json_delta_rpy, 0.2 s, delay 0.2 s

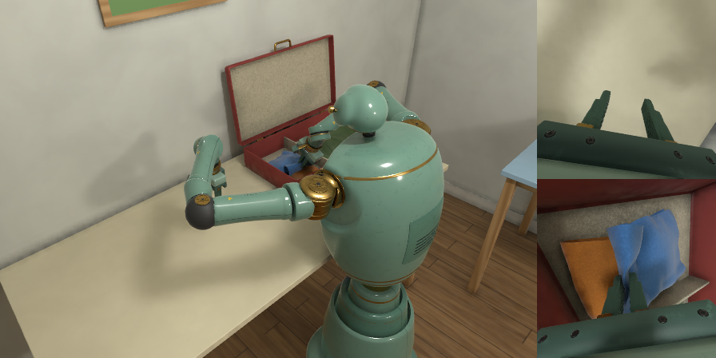R 506 -130 85, 46 -1 -89, 89 0 46, 10. L 464 347 180, 5 1 -100, 100 -4 5, 50. Base. Camera -522 916 1037, 63 -52 -57, -66 -75 -4

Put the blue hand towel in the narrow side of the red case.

{"right": {"position": {"x": -6.8, "y": 0.1, "z": -4.7}, "grip": 0.05}}
